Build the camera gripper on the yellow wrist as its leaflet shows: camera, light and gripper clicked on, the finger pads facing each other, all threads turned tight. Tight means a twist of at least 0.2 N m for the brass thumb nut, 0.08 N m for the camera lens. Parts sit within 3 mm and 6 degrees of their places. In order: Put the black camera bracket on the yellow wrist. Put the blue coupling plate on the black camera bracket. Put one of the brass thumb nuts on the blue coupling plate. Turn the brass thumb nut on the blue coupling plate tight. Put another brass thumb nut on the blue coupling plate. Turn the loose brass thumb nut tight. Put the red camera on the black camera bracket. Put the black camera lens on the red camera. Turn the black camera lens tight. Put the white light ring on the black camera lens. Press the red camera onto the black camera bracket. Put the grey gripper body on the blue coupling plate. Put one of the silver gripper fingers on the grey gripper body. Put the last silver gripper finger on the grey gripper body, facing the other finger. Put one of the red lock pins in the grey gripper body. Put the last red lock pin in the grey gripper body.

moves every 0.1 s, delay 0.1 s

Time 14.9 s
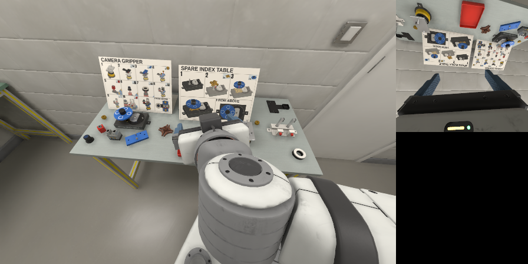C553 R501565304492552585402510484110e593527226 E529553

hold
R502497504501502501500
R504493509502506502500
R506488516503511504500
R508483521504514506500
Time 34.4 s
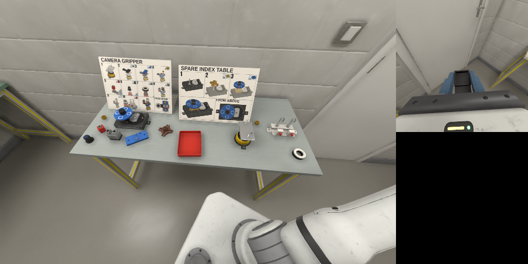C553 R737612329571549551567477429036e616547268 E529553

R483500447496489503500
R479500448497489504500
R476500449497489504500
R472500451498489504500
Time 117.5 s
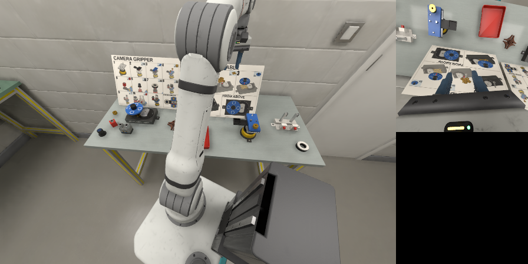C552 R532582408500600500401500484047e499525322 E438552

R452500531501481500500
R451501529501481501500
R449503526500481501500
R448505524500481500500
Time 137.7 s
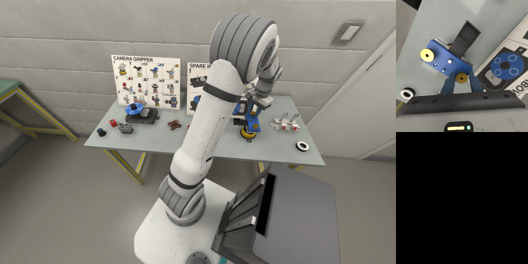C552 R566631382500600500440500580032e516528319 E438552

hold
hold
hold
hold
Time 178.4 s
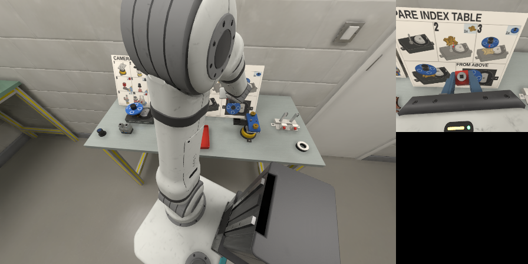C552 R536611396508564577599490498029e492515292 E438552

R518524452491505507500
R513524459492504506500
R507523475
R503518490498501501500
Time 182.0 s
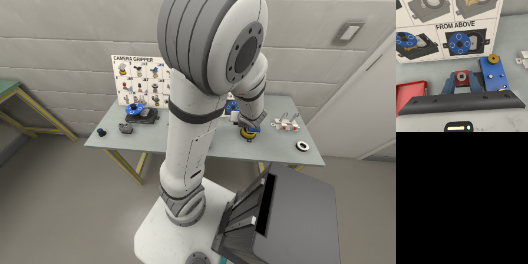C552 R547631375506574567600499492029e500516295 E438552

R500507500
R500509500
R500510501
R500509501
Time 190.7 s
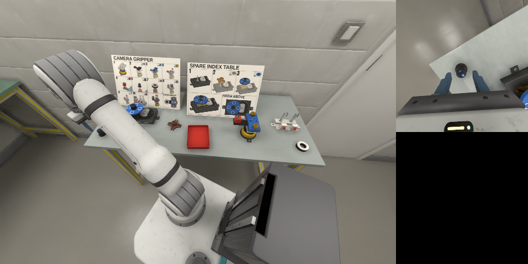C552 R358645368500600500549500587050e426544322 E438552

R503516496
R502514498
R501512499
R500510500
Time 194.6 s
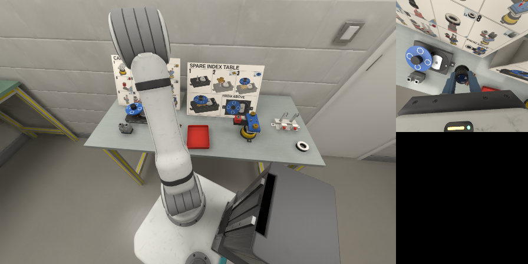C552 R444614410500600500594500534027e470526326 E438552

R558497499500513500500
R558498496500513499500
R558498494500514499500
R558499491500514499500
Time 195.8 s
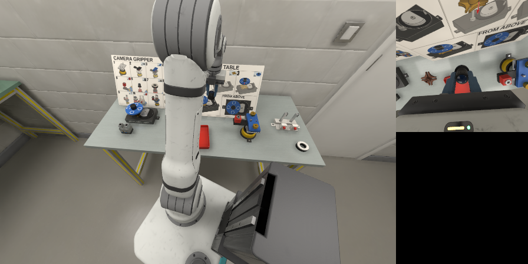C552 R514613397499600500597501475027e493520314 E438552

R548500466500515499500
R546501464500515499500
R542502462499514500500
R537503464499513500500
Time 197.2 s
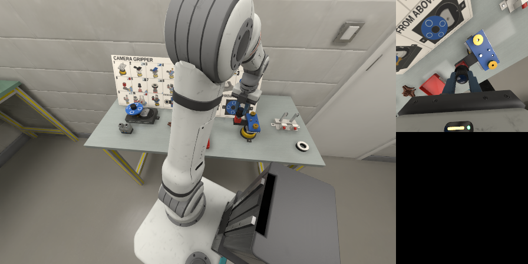C552 R545618373500600500582500443027e500518304 E438552

R499506499
R499508499499500501500
R500507499
R500505500
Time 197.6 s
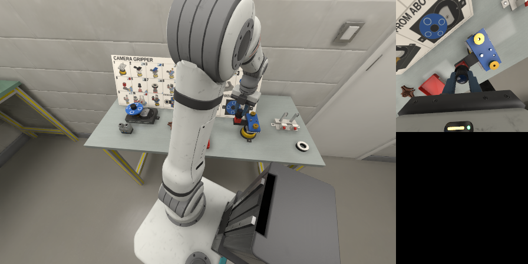C552 R545620373499600499582500443027e501518304 E438552

hold
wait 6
R500500500
R500503500
R500505500
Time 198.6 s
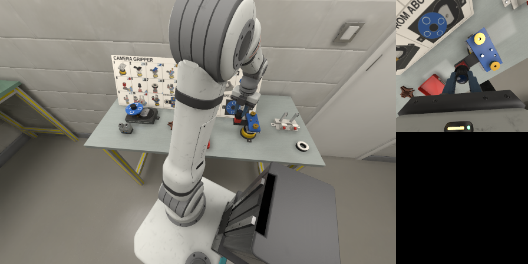C552 R545621373499600499582500443027e501519305 E438552

R500504500
hold
hold
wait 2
R500502500500523500500
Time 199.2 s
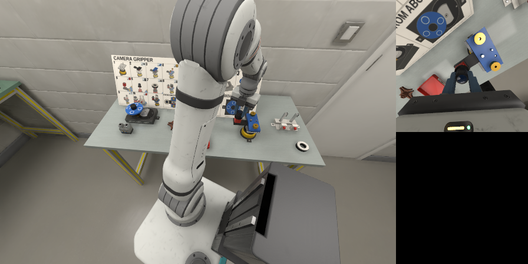C552 R545622373499600499582500443027e501519306 E438552

R500502500500546500500
R500502500500557500500
R500502500500558500500
R500502500500558500500
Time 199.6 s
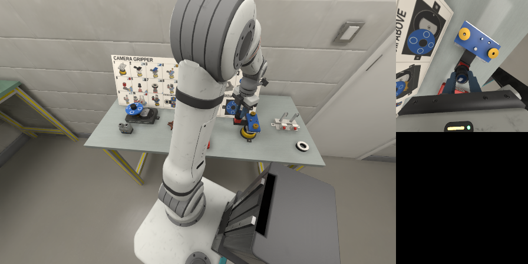C552 R545622373499600500543500410027e501519306 E438552

R500502500500558500500
R500501500500559500500
R500501499500559500500
R500501499500558500500
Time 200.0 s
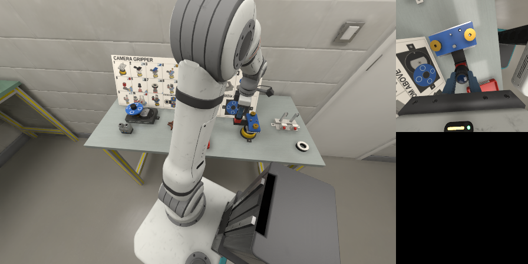C552 R545622373499600500462499407027e501519305 E438552

R500501499500558500500
R500501499499558500500
R500501499499558500500
R500501499500558500500
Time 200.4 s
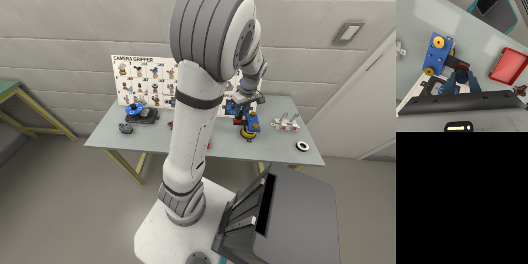C552 R545622373499600500406499466027e501519305 E438552

R500501499500554500500
R500501499499535500500
R500501500499514500500
hold
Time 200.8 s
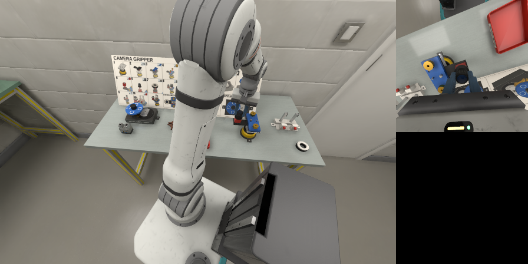C552 R545622373500600500405500532027e501519305 E438552

R499501499
R499501499500500500510
R499501499500500500508
hold
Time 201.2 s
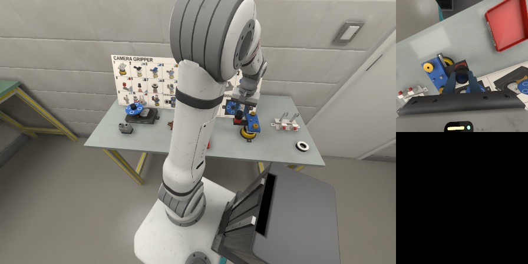C552 R545622373500600500407500537027e501519305 E438552

hold
R501500501500497500500
R500500500500478500500
R500500500500457500500
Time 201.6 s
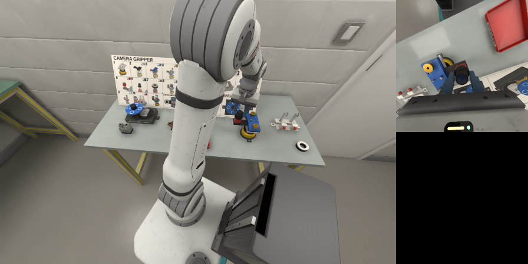C552 R545623372500600500406500535035e501519306 E438552

R500500500500446500500
R500500500500444500500
R500500500500444500500
R500499500500444500500
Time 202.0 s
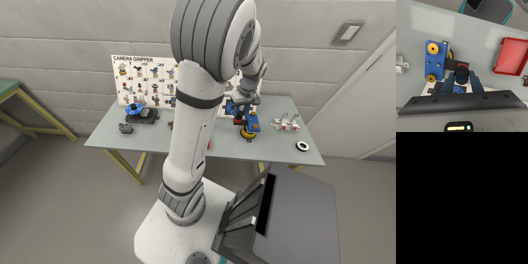C552 R545623372500600500403499477035e501519305 E438552

R500499500500444500500
R500500500500444500500
R500500500500445500500
R500500500499445500500
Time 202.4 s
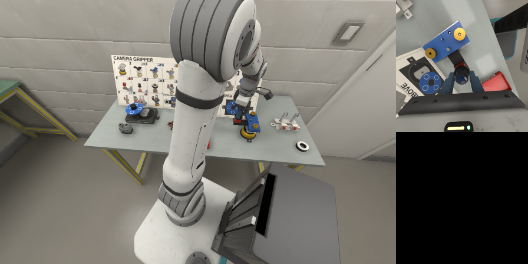C552 R545623372499600500458500409035e501519305 E438552

R500500500499444500500
R500500500500444500500
R500500500500444500500
R500500500500444500500
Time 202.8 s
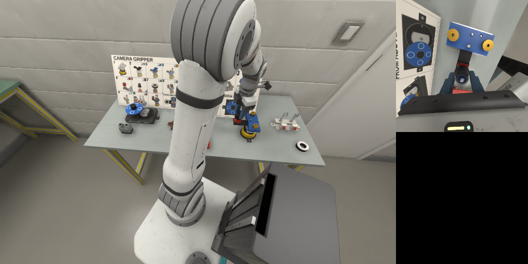C552 R545623372499600499536500407035e502519306 E438552

R500500500500444500500
R500500500500444500500
R500500500500444500500
R500500500500444500500
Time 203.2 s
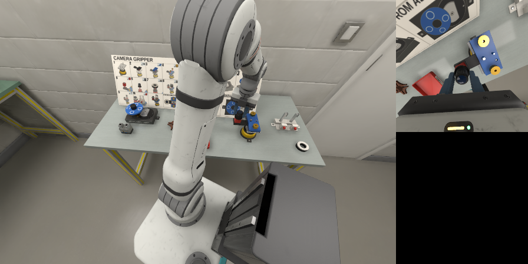C552 R545623372499600500592500462035e501519306 E438552

R500500500500444500500
R500500500500444500500
R500500500500444500500
R500500500500444500500
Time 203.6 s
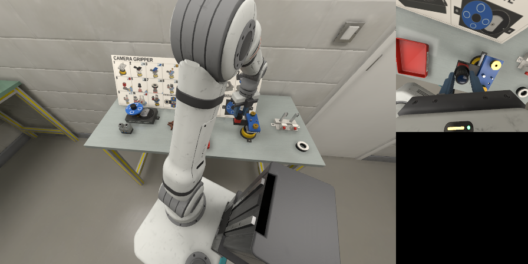C552 R545623372499600500595501531035e502519306 E438552

R500499500500444500500
R500500500500444500500
R500500500500444500500
R499500500500445500500
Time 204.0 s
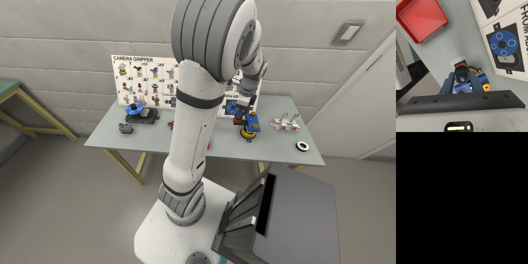C552 R545623372499600499534501594035e502519306 E438552

R499500500500445500500
R500500500500448500500
R500500500500466500500
hold
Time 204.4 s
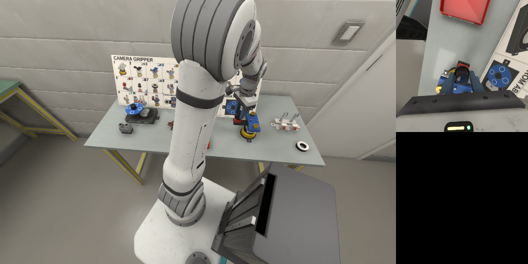C552 R545623372499600499458501591035e502519306 E438552

R500500500500498500500
R500500500501500500489
hold
R500499500
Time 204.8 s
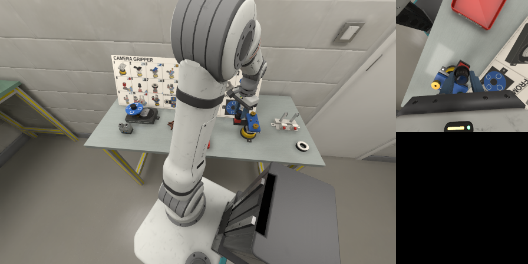C552 R545623372499600499447500585035e502519306 E438552

hold
hold
hold
R500500500500504500500
R500500500500522500500
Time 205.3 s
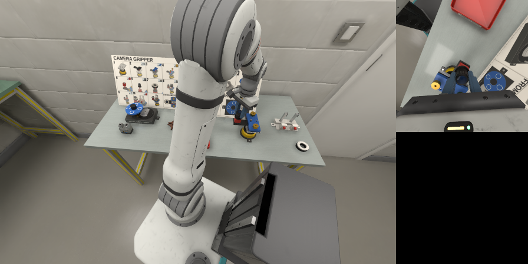C552 R545623372499600500448500585028e502519306 E438552

R500500500500543500500
R500500500500554500500
R500500500500556500500
R500500500499556500500
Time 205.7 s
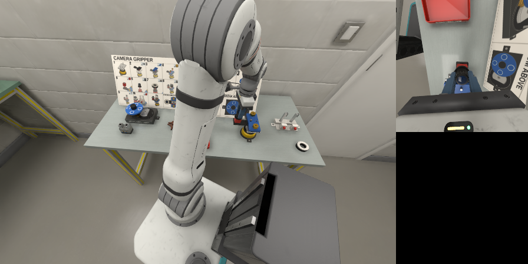C552 R545623372499600500495500600028e502519306 E438552

R500500500499556500500
R500500500500555500500
R500500500500556500500
R500500500500556500500
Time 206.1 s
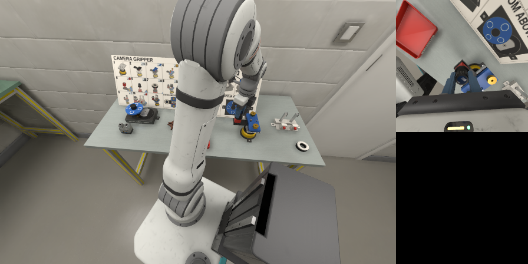C552 R545623373499600500576501566028e502519306 E438552

R500500499500556500500
R500500499500556500500
R500500499500556500500
R500500499500556500500
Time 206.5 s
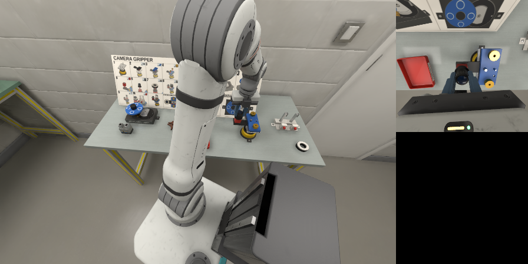C552 R545623372499600500600501500028e502519305 E438552

R500500499500556500500
R500500500500556500500
R500500500499556500500
R500500500500556501500
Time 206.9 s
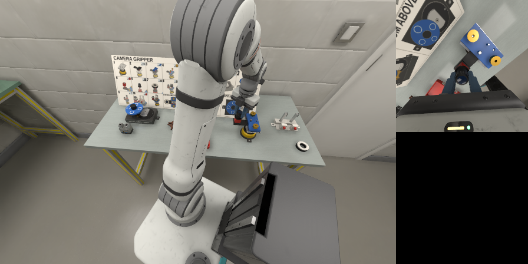C552 R545623373500600500562500421028e501519306 E438552

R500500500500556500500
R499499500500556500500
R499499500500556500500
R500500500500556500500
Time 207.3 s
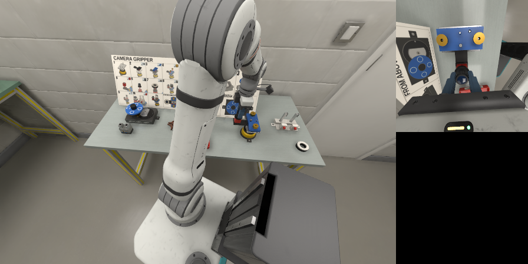C552 R545623373500600499486499401028e502519306 E438552

R500500500500556500500
R500500500500556500500
R500500500500555500500
R500499500500555500500
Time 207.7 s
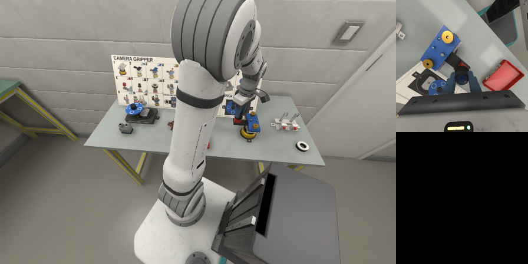C552 R545623373499600499419499441028e502519306 E438552

R500499500500556500500
R499499500500556500500
R499500500500552500500
R500501500500534500500
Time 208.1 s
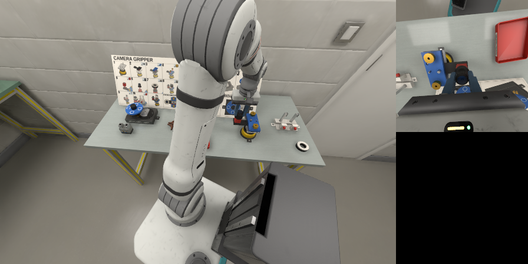C552 R545623373499600499401499517028e502519306 E438552

hold
R500500500500502500500
hold
R500500500500500500510
R500500500500500500507
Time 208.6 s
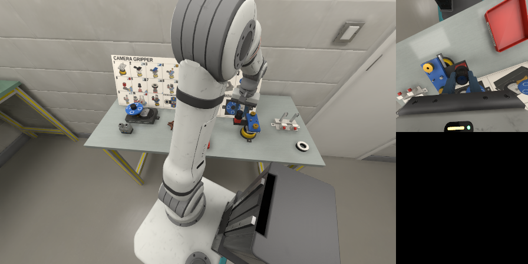C552 R545623373499600499407499537028e502519306 E438552

hold
hold
R500500500500496500500
R500500500500478500500
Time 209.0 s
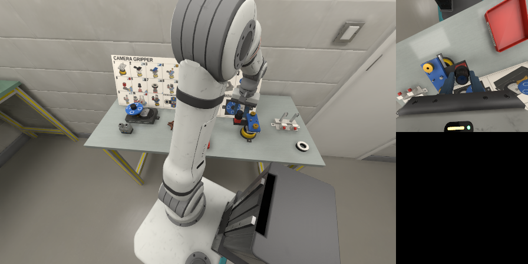C552 R545623373499600499407499537035e502519306 E438552

R500500500500458500500
R500500500500446500500
R500500500500444500500
R500500500500444500500
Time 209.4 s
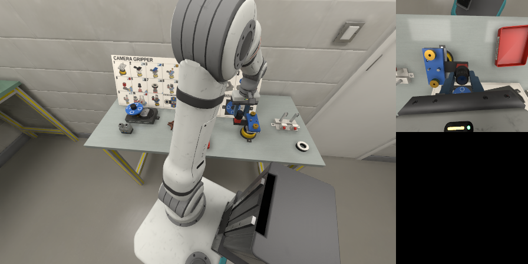C552 R545623373499600499401499487035e502519306 E438552

R499500500500444500500
R499500500500444500500
R500499500500444500500
R501499500500444500500
